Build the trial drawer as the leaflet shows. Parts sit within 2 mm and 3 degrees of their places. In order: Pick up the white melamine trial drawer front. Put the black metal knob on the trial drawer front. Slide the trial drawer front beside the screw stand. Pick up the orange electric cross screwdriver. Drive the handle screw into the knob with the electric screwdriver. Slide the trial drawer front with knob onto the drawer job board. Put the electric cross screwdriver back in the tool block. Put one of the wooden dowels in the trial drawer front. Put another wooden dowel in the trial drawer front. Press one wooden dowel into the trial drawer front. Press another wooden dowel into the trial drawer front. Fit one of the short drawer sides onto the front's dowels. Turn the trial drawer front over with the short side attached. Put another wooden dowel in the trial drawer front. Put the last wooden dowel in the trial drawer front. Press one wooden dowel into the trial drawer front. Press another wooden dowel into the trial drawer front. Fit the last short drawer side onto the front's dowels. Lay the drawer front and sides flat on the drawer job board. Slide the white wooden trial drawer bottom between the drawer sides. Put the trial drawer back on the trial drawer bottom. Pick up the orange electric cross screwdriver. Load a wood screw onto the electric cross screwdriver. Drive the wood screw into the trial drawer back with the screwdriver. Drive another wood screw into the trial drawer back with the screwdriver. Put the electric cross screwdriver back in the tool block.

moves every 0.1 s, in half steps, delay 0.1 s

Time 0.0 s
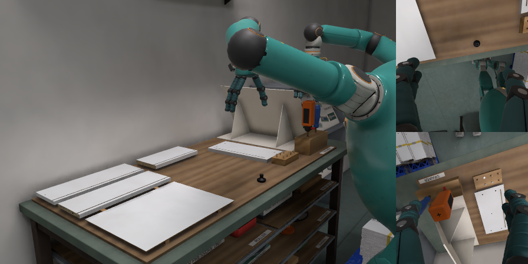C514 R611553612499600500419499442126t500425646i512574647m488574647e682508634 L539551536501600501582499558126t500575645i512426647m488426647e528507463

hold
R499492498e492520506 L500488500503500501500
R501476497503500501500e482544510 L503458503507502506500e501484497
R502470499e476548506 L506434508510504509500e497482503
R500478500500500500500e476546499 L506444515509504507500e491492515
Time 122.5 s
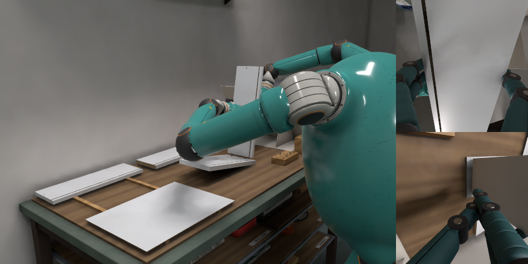C514 R557584624464584460448446433000t500525641i512527658m488523656e643515618 L546568605566518573426500567111t500569645i512441646m488441646e494570490

Rt500506496i500491498m500495501 L498514499
Rt500506496i500490498
Ri500490497m500496500
Rt500505497i500493498m500491499
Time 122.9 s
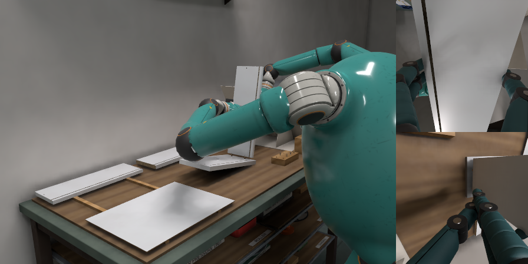C514 R557584624464584460448446433000t500524642i512525658m488524658e643515618 L546568605566518573426500567111t500569645i512441646m488441646e494570490

Rt500498501i500498498m500495500
Rt500472511i500517499m500512500
Rt500441515i500536497m500532497
R499502502t500411508i500547493m500544492
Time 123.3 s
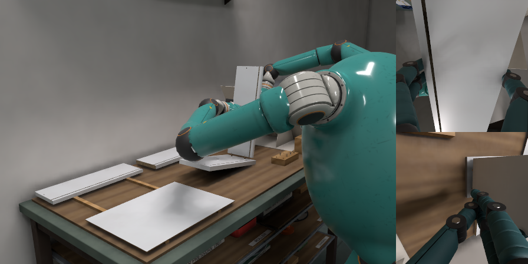C514 R557584624464584460448446433000t500523642i512523656m488525658e643515618 L546568605566518573426500567111t500569645i512441646m488441646e494570490

Rt500423497i500541491m500542490
Ri500527491m500527491
Rt500475491i500513494m500515494
Ri500505497m500507498
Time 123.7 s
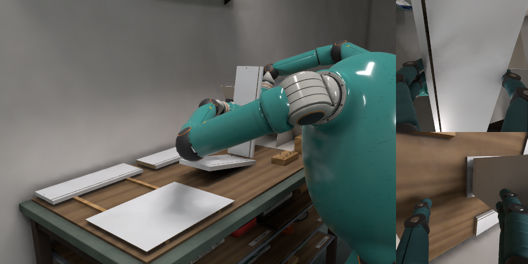C514 R557584624464584460448446433118t500435650i512571649m488569650e643515618 L546568605566518573426500567111t500569645i512441646m488441646e494570490

Ri500501499m500503499
R500496500t500501500i500497500m500497500
R503454507506502494500t500511501i500488500m500487500
R509404515513502487500i500488500
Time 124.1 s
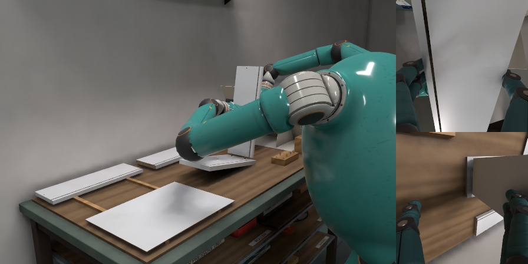C514 R557584624464584460448446433126t500424646i512575647m488575648e643515618 L546568605566518573426500567111t500569645i512441646m488441646e494570490

R513382517515500484500t500509499i500490499e497434479
R513380517515500484500t500506499i500490500m500493499e489434476
R513378517517502485500t500505499i500489500m500491499e485442479
R513380517517502485500t500506499i500488500m500491499e480446475
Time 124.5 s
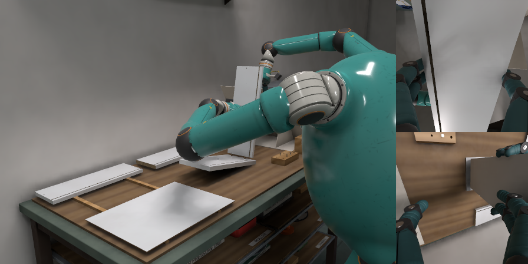C514 R560560628473591470443459429107t500437646i512561647m488562648e643503614 L546568605566518573426500567111t500569645i512441646m488441646e494570490

R511384516515500484500t500507499i500489500m500490499e468448472
R505382510515500484500t500508500i500489500m500489500e458448469
R486398484513500487500t500508500i500488500m500488500
R465420454508500491500t500508500i500488500m500488500
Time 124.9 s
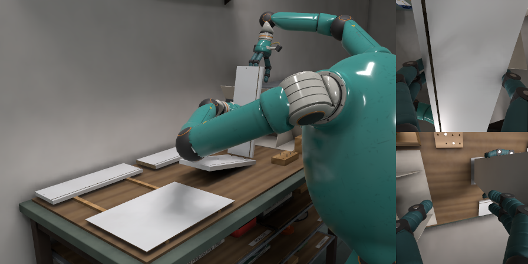C514 R563534631484597481438475426087t500445646i512547647m488549647e637491608 L546568605566518573426500567111t500569645i512441646m488441646e494571490

R447452433t500508500i500488500m500488500
R441476425501500498500t500509500i500488500m500488500e462476474
R453516439t500509500i500488500m500488500
R470552462t500509500i500489500m500488500
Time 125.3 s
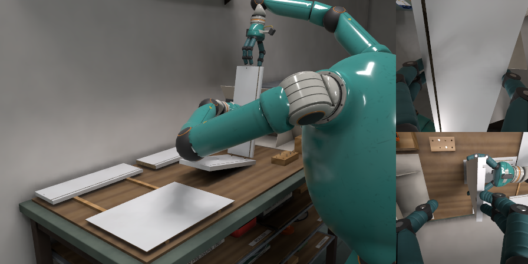C514 R553521618488598485437481425064t500454646i512534647m488536647e628484602 L546568605566518573426500567111t500569645i512441646m488441646e494570490

R482574479t500511500i500494500m500495500
R489576488t500512500i500496500m500495500e508518514
R489578491t500512500m500497500e506518513
R490574489t500503499i500497499m500496499e499520513
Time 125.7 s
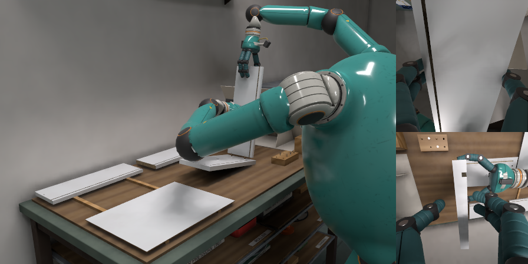C514 R548535612488598485437481425042t500466646i512524647m488526647e627487604 L546568605566518573426500567111t500569645i512441646m488441646e494570490

R494548494t500512496i500490497m500488497
Rt500502500i500499500m500499500
R497496501t500512497i500493498m500493498
Rt500499502i500505502m500505502
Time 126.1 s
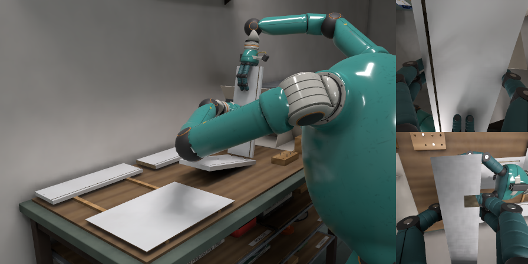C514 R547545610488598485437481425024t500477644i512518645m488518645e628490606 L546568605566518573426500567111t500569645i512441646m488441646e493571490

Ri500504501m500504501
Rt500496502
R499504502
R496510502
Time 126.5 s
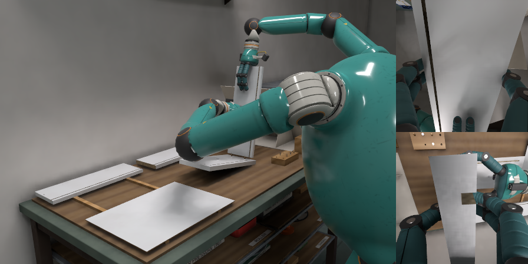C514 R547545610487598485437481425028t500476645i512522647m488522646e627490606 L546568605566518573426500567111t500569645i512441646m488441646e493571490

R493514503
R493516503
R493516503
R492522505
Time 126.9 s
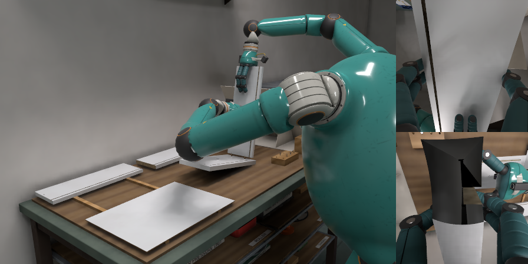C514 R546547610487598485437480425029t500476646i512522647m488523647e627491606 L546568605566518573425500567111t500569645i512441646m488441646e493570490

R491528504
R491532504
R491536504502502501500
R489538507507504507500
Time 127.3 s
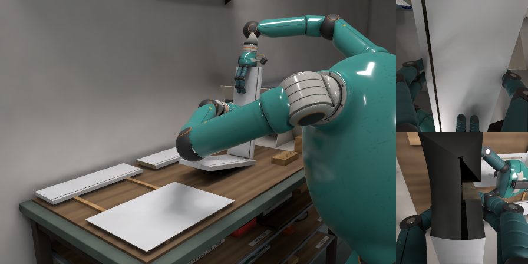C514 R545548611486598486437480425029t500476646i512522647m488523647e626492606 L545569605565518573425500567111t500569645i512441647m488441647e494571490

R491538506508502505500
R497538501495498492500
R502536494484496480500e465516499
R503536495482494477500e457518497
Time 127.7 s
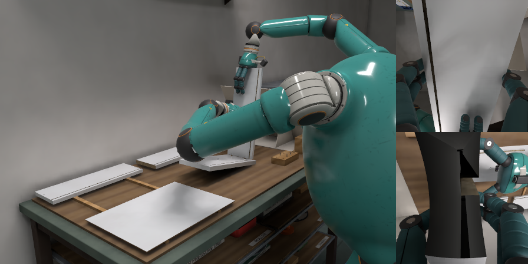C514 R544549611482598489437480425029t500476646i512522647m488523647e628492607 L545569605565518573425500567111t500569645i512441647m488441647e494571490

R502534497486494481500
R498534499494498491500
R493536503501500498500
R492538505503502502500
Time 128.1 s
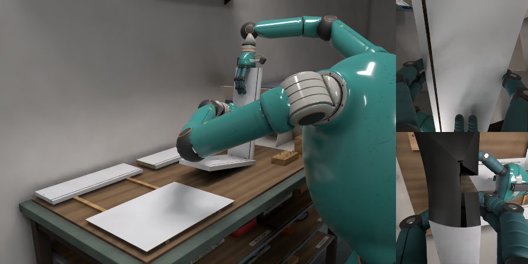C514 R545549610490598483437480425029t500476646i512522647m488523647e624492606 L545569605566518573425501567111t500569645i512441647m488441647e494571490

R493538503502502501500
hold
R497538501497498493500
hold
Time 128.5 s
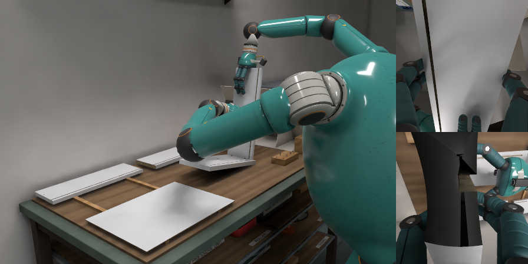C514 R544549611485598487437480425029t500476646i512522647m488523647e626491606 L545569605565519573425501567111t500569645i512441647m488441647e494571490

hold
hold
R492538505505502503500 L500510500
R490536505509504508500 L499516497
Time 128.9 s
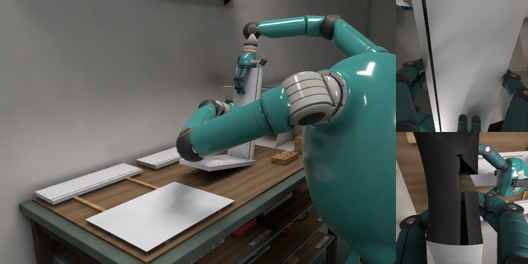C514 R544549611485598487437480425029t500476646i512522647m488523647e626492606 L545569605565519573425501567111t500569645i512441647m488441647e494571490

R497536501499500497500 L499520497
R502536497487496483500 L497526498
R503536495482494479500 L497530498
R503532495484494480500 L498534496
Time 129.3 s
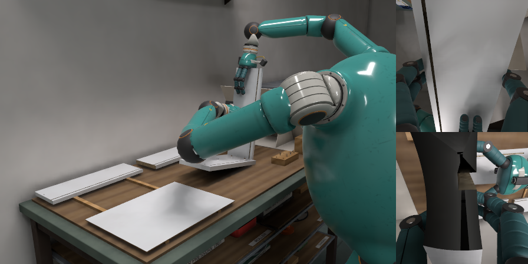C514 R544549611485598487437481425029t500476646i512522647m488523647e626492606 L545570605566517573425500567111t500569645i512441646m488441647e494572489

R497532501495498492500
R491532506507502507500e511498505
R489530510513504513500e522492502 L498530496
R490530508511504512500
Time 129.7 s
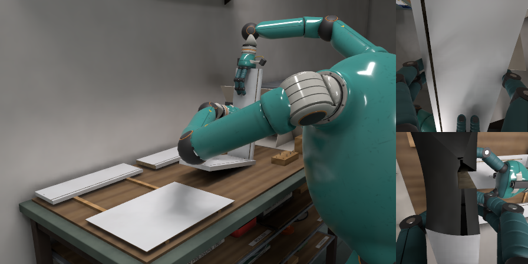C514 R544550611486598486437480425029t500476646i512522647m488523647e625492606 L545571605566517573425500567111t500569645i512441646m488441647e495573489

R496530502498500499500
R502532497486496484500
R503530495482496477500
R503528495482496479500
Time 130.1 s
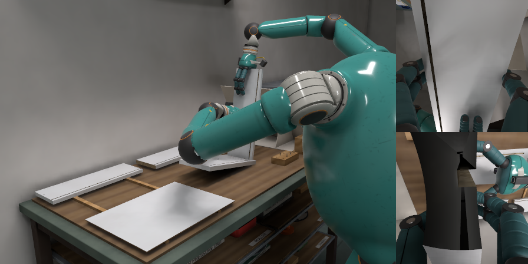C514 R544550611485598487437480425029t500476646i512522647m488523647e626492606 L545571605566517574425499567111t500569645i512441646m488441647e495573489

R500530500492496490500
R495532504501500498500
R492532505503502502500
R492534505503502502500 L498528496
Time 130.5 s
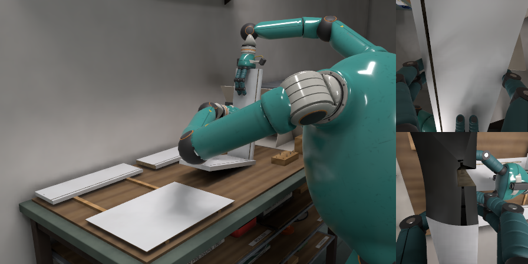C514 R545550610489598483437480425029t500476646i512522647m488523647e624493606 L545571605566517573425500567111t500569645i512441646m488441647e495573489

R495534504500500500500
hold
hold
R498520503e494500498 L498522499
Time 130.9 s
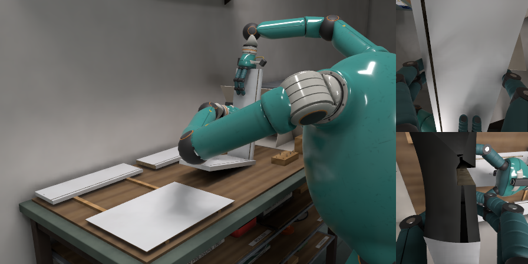C514 R544550611485598486437480425029t500476646i512522647m488523647e625492607 L545571605566517574425500567111t500569645i512441646m488441647e495573489

R501508506498500496500 L498516499
R500494507 L498510499
R500484507 L500506500
R501486503 L500504500
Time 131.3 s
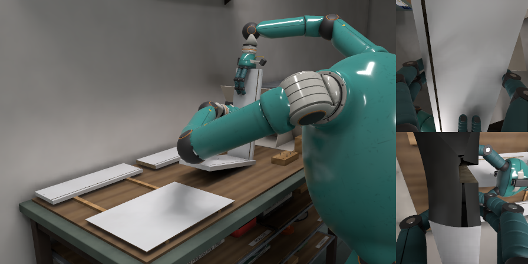C514 R544549612487598486437481425029t500476646i512522647m488523647e625491606 L545571605566518573426500567111t500569645i512441646m488441646e494572489

hold
hold
hold
hold
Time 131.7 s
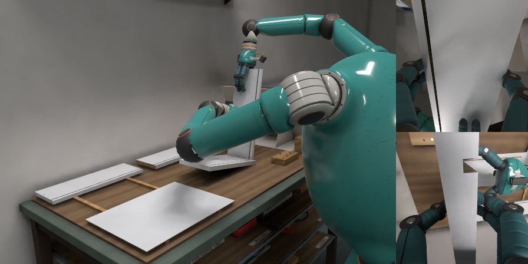C514 R544547612487598486437481425029t500476646i512522647m488523647e625491606 L545570605566519573426500567111t500569645i512441646m488441646e494571489

hold
R500508500
hold
hold
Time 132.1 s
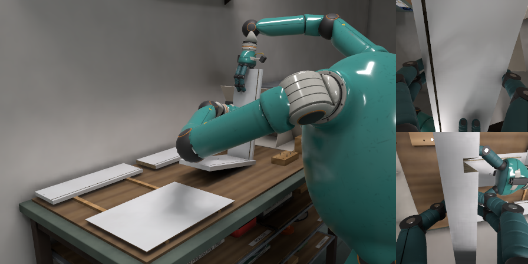C514 R544547612487598485437481425029t500476646i512522647m488523647e625491606 L545570605566519573426500567111t500569645i512441646m488441646e494571489

R499506502
L500506500
hold
R500506500
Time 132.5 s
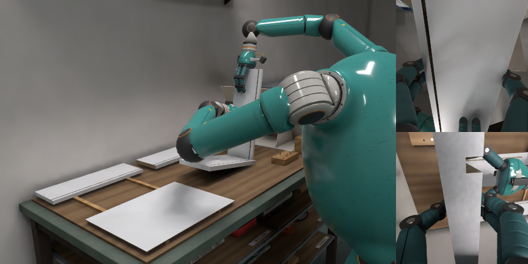C514 R544548612487598485437481425029t500476646i512522647m488523647e625491606 L545571605566519573426500567111t500569645i512441646m488441646e494571489

R498514499
R497518498
R497518498
R498520496 L500508500
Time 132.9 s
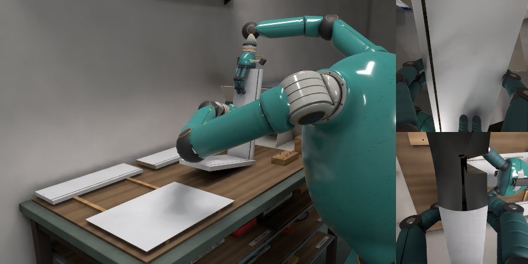C514 R544550612487598485437480425029t500476646i512522647m488523647e625492606 L545571605566519573426500567111t500569645i512441646m488441646e494571489

R498524496 L498516499
R497530498503500502500 L498522499
R493538500511502509500 L497526498
R496540500 L497528498
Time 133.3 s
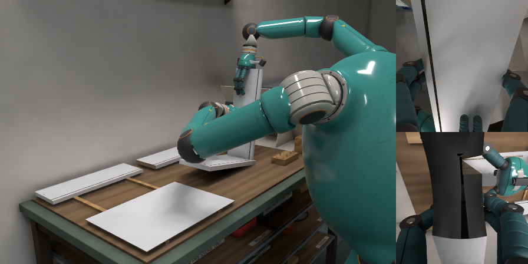C514 R544550611485598487437480425029t500476646i512522647m488523647e626492606 L545571605566518573426500567111t500569645i512441646m488441646e495572489

R500540496496500491500e485508502
R502540494487496480500e465516499 L496526500
R502536494483494478500e459520498
R499536497491498487500e476520504
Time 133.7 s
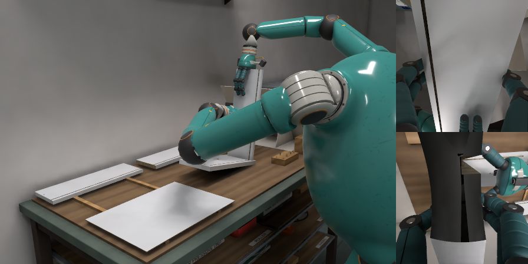C514 R544551611487598485437480425029t500476646i512522647m488523647e624492606 L545571605566517573425499567111t500569645i512441646m488441647e495573489

R494536501504502500500e506506506
R492536505512504510500e522498507
R493536503515504514500e529496507
R496536500
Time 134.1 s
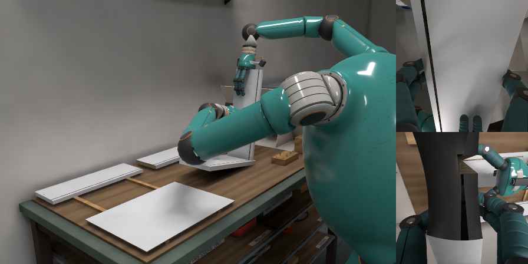C514 R543551611485598487437480425029t500476646i512522647m488523647e625492606 L545571605566517573426500567111t500569645i512441646m488441646e495573489

R502538494495498490500
R504538493487496480500
R503536495485494479500
R499536497490496486500
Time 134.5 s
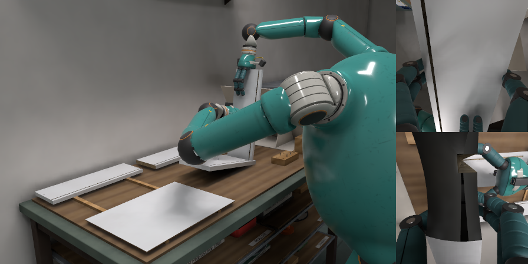C514 R544551611488598484437480425029t500476646i512522647m488523647e624492606 L545571605566517573426499567111t500569645i512441646m488441647e495573489

R496538500499500494500
R494540501503502499500
R494540501503502502500
R496540500502500501500
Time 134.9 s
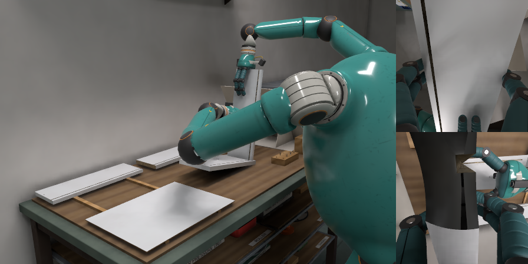C514 R544551610488598484437480425029t500476646i512522647m488523647e624493606 L545571605566517573426500567111t500569645i512441646m488441647e495573489

hold
hold
R500526500500500496500 L497518501
R501512503e497496498 L499512502
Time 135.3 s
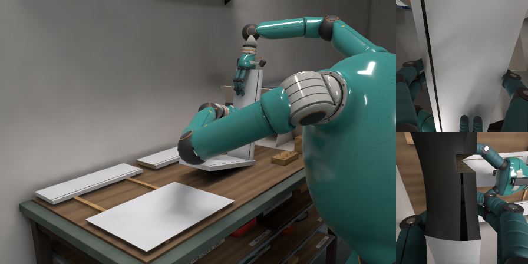C514 R543550611486598485437480425029t500476646i512522647m488523647e625493606 L545571605566517573426500567111t500569645i512441646m488441646e495573489

R502500504e498494496 L499506502
R502488504e499492494 L499502502
R502488504 L499502502
hold
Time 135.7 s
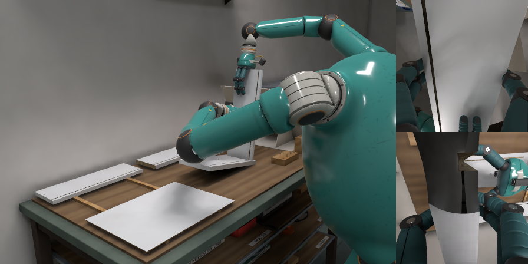C514 R544549611488598486437481425029t500476646i512522647m488523647e625491606 L545571605566519573426500567111t500569645i512441646m488441646e494572489

hold
hold
Rt500504500i500496500m500496500
Rt500505500i500495500m500495500
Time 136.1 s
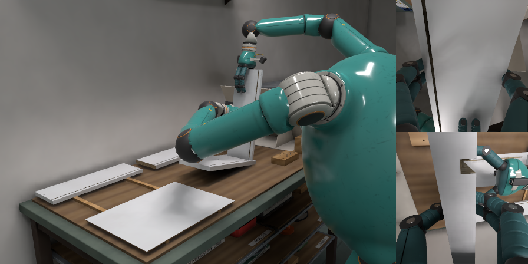C514 R544548611487598486437481425029t500476646i512522647m488523647e625491605 L545571605566519573426500567111t500569645i512441646m488441646e494571489

Rt500505500i500495500
Rt500505500i500495500m500495500
Rt500505500i500495500m500495500
Rt500505500i500495500m500495500
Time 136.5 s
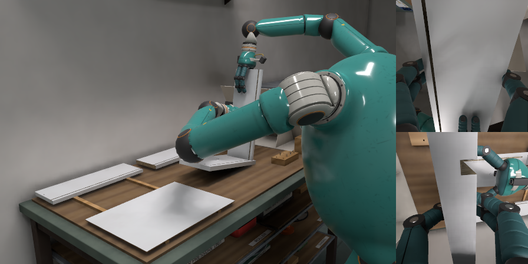C514 R544548611487598486437481425019t500481645i512517647m488518647e625491605 L545571605565519573425500567111t500569645i512441646m488441646e494571489

Rt500505500i500495500m500495500
Rt500505500i500499500m500495500
Rt500505500i500501500m500501500
Rt500501499i500498499m500498499
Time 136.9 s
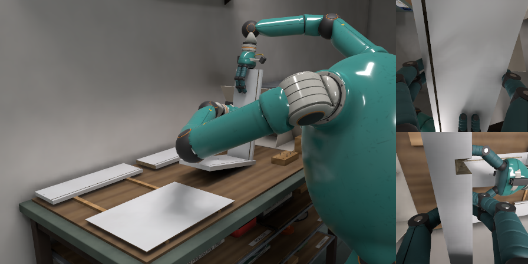C514 R544548611487598486437481425010t500487646i512514647m488514647e625491605 L545571605566519573425500567111t500569645i512441646m488441646e494571489

Rt500512494i500487495m500489495
Rt500523486i500477490m500478490
Rt500531480i500472486m500472486
Rt500530481
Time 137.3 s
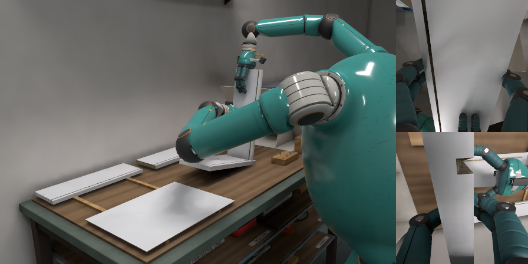C514 R544548611487598486437481425007t500489645i512513646m488513646e625491605 L545571605566519573426500567111t500569645i512441646m488441646e494572489

Rm500474487
hold
hold
hold
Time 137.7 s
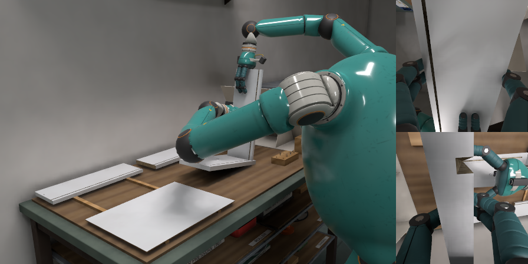C514 R544548611487598486437481425005t500490644i512512646m488512646e625491606 L545571605566519573426500567111t500569645i512441646m488441646e494572489

L500504500t500479503i500517501m500518501
Lt500501500i500500501m500500501
Lt500501500i500499500m500499500
Lt500502500i500497500m500497500
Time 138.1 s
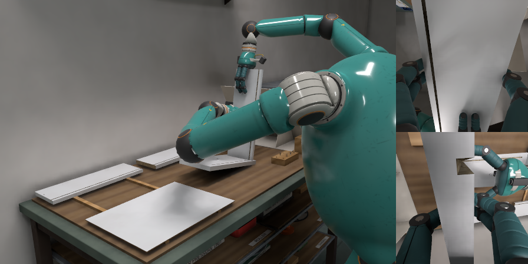C514 R544548611487598486437481425005t500490644i512512646m488512646e625491606 L545571605566519573426500567112t500570645i512440646m488440646e494572489

Lt500503500i500497500m500497500
Lt500505500i500490500m500490500
Lt500505500i500488500m500488500
Lt500502501i500491500
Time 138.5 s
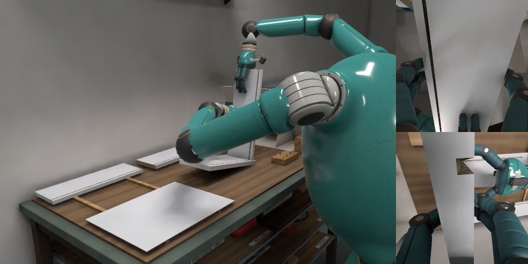C514 R544548612487598486437481425005t500490644i512512646m488512646e625491606 L545571605566519573426500567122t500574645i512435647m488435647e494572489

Lt500499501
hold
L489496488
L466490464
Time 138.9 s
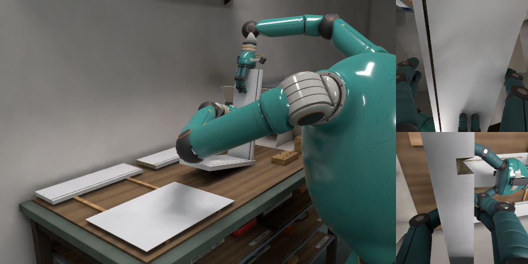C514 R544548611487598486437481425005t500490644i512512646m488512646e625491606 L545571605566519573426500567126t500576645i512426646m488426646e494572489

L445486441
L431484425
L426482420
L422480417500500500500
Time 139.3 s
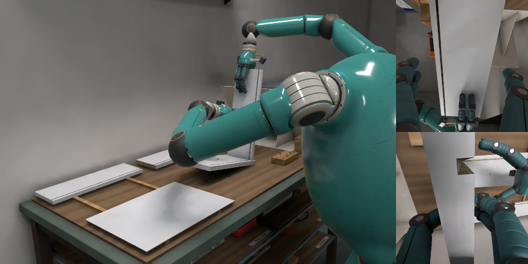C514 R544548611487598485437481425005t500490644i512512646m488512646e625491606 L534568593565519573425500567126t500575645i512426646m488426646e489571477

R503500488501508498500 L420480416
R507494462503520495500 L418480417
R513490442507532493500 L420478416
R513486430508538491500e510456473 L419478415
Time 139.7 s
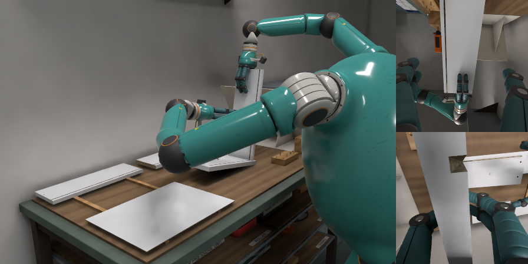C514 R545547608488598487431483429005t500489644i512512646m488512646e626489605 L517564575565519573425500566126t500575645i512426646m488426646e485568458

R508484427506542490500e498454466 L417480414
R501486427506544490500e486458463 L418480417500498500500
R496486429505546489500e474462460 L420482416
R490484427505546489500e463462453 L418478417
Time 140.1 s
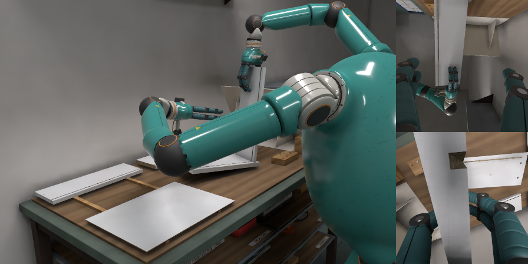C514 R548544594492600496412491453005t500489644i512512646m488512646e627480598 L499559556565519574425500566126t500575645i512426646m488426646e485564443

R488488429504548490500e466472460 L417482414
R495492433502550494500e473490478 L419482415499500497500
R496496436500552496500e481498488 L438484437
R494498439499554497500e479496484 L471492472
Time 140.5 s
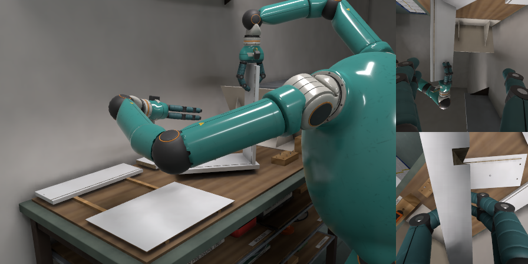C514 R546542578498600500401498487005t500490644i512512646m488512646e620474590 L481554537564518574424500565126t500575645i512426646m488426646e485558433

R488500440498554499500e475498484
R483498437498556499500e469502485
R475500439498558499500e462502478
R467500444500558500500e457504475
